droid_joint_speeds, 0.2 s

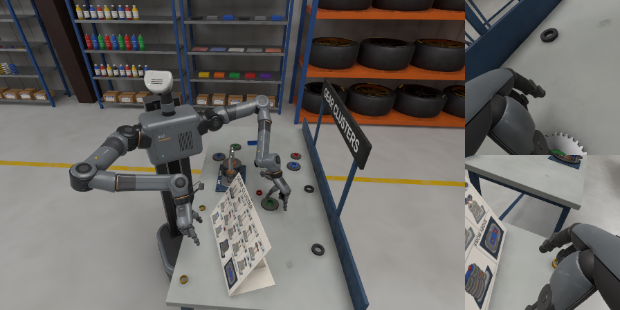R joints 77 61 -87 127 41 -76 134, 553 -54 1004, 13 34 -93, 84 -53 -8, 63, tips 16 -8 123, 28 100 125, 6 44 75, -13 40 66. L joints 1 101 -34 124 44 -38 92, 489 398 913, 0 -24 -97, -87 -47 12, 69, tips 17 13 122, 29 -101 125, 6 -44 74, -13 -40 66. Torso joints 689. Base. Camera 1229 -217 1881, -73 35 -58, 44 90 0

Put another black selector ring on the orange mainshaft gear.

[0.00, 0.00, 0.00, 0.00, 0.00, 0.00, 0.00, 0.34, 0.000, 0.000, 0.000, 0.000, 0.000, 0.000, 0.000, 0.000, 0.000, 0.000, 0.000, 0.000, 0.68, -0.94, -0.09, -0.67, 0.16, -0.61, -0.33, 0.28, 0.000, 0.000, 0.000, 0.000, 0.000, 0.000, 0.000, 0.000, 0.000, 0.000, 0.000, 0.000, 0.000, 0.000, 0.000, 0.00]
